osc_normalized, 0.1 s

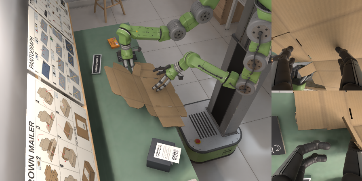R 580 -196 842, 0 12 -99, 4 99 12, 58, tips 18 21 114, 18 95 136, -18 103 128, -18 17 119. L 443 -47 838, 70 -22 -68, 33 94 3, 117, tips 19 60 150, 18 -73 147, -18 -73 147, -18 73 147. Base. Camera 822 895 1919, -17 -63 -76, -96 27 -1

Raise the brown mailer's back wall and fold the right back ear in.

[0.010, -0.005, -0.012, -0.007, -0.011, 0.002, -0.02, 0.000, 0.000, 0.000, 0.000, 0.000, 0.000, 0.000, 0.000, 0.000, 0.000, 0.000, 0.000, 0.002, -0.006, -0.004, 0.000, 0.000, 0.000, -1.00, 0.001, 0.015, -0.007, 0.000, 0.000, 0.000, 0.000, 0.000, 0.000, 0.000, 0.000, 0.000, -0.003, 0.000, -0.001]
